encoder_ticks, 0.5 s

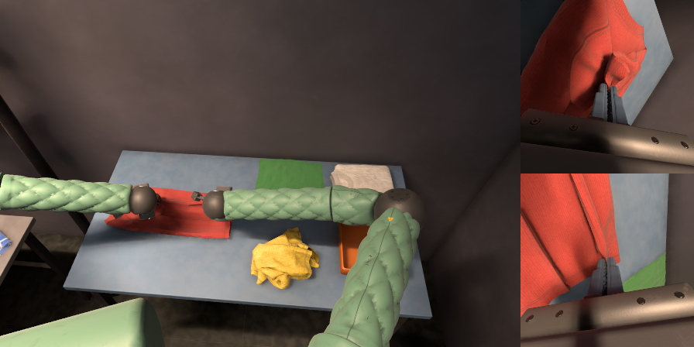R joints 81 28 -106 109 37 -73 5, 776 7 40, 59 1 -80, 80 1 59, 3. L joints 92 50 -119 118 40 -76 17, 743 285 55, 51 30 -81, 75 30 58, 3. Torso joints 681. Base. Camera 57 -187 1097, 63 7 -77, 10 -100 -1
2968,2368,842,3286,2465,1217,2104,3,3096,2615,693,3392,2508,1179,2237,3,681,0,0,2048

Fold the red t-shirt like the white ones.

2951,2369,827,3312,2371,1194,2154,0,3059,2617,680,3428,2402,1128,2384,0,679,0,0,2048
